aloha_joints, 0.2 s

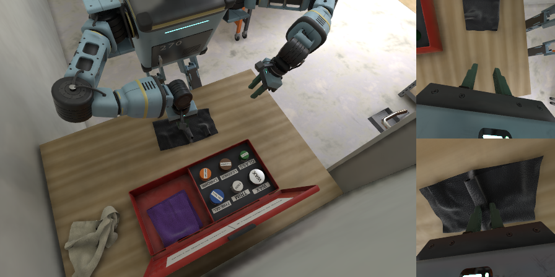R joints 124 34 -113 126 -97 72 98, 378 -125 853, 1 0 -100, -10 -99 0, 20. L joints 130 53 -100 116 117 -71 -51, 420 161 978, -15 -39 -91, -94 34 1, 36. Torso joints 404. Base. Camera 838 -279 1690, -38 24 -89, 44 90 5
[2.265, 0.928, -1.749, 2.030, 2.037, -1.236, -0.897, 0.32, 2.168, 0.595, -1.966, 2.200, -1.689, 1.249, 1.708, 0.18, 0.404, 0.000, 0.000, 0.000]

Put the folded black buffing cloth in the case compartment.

[2.265, 0.928, -1.749, 2.030, 2.037, -1.235, -0.897, 0.32, 2.151, 0.592, -1.974, 2.195, -1.710, 1.242, 1.711, 0.18, 0.404, 0.000, 0.000, 0.000]
